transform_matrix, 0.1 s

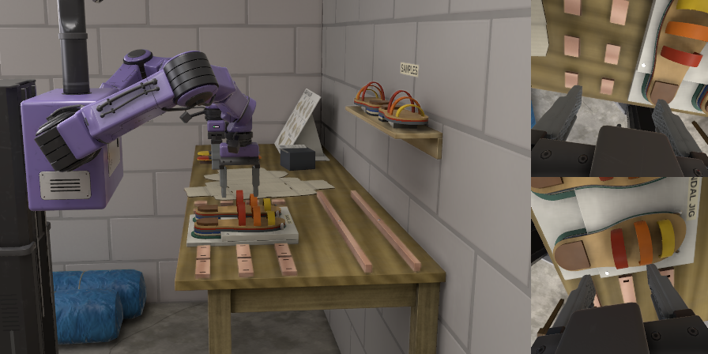R 436 12 128, 0 0 -100, 100 -1 0, 69. L 383 261 158, 0 0 -100, -1 -100 0, 94. Base. Camera 358 -1601 520, 9 97 -21, 100 -9 0
right matrix: 0.009 1.000 0.004 0.436 1.000 -0.009 0.003 0.012 0.003 0.004 -1.000 0.128; gripper: 0.069
left matrix: 1.000 -0.007 0.001 0.383 -0.007 -1.000 0.001 0.261 0.001 -0.001 -1.000 0.158; gripper: 0.094
base: 0.000 0.000 0.000

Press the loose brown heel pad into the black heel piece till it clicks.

right matrix: 0.009 1.000 0.002 0.418 1.000 -0.009 -0.006 -0.041 -0.006 0.002 -1.000 0.157; gripper: 0.094
left matrix: 1.000 -0.007 0.001 0.383 -0.007 -1.000 0.003 0.260 0.001 -0.003 -1.000 0.157
